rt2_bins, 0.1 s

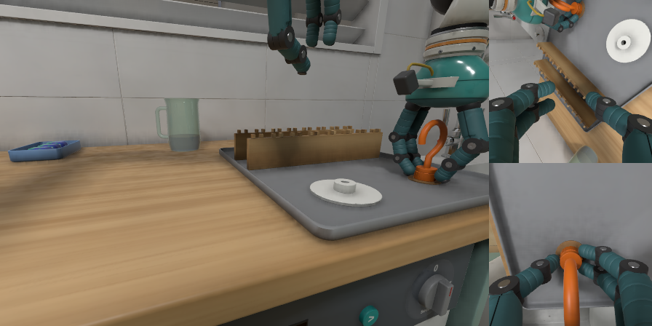R 511 -270 915, 1 0 -100, 94 33 1, 20, tips 0 -20 146, 12 17 147, -12 16 147. L 491 -81 1072, 55 -41 -73, -52 51 -68, 36, tips 0 27 146, 12 -26 147, -12 -26 146. Base. Head 0 14. Camera 194 0 1002, 97 0 -25, 0 -100 0

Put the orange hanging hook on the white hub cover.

0 128 128 128 128 128 128 250 128 133 126 128 125 127 128 124 126 128 128 128 128 128 128 183 128 128 128 128 128 128 128 128 128 128 128 128 128 128
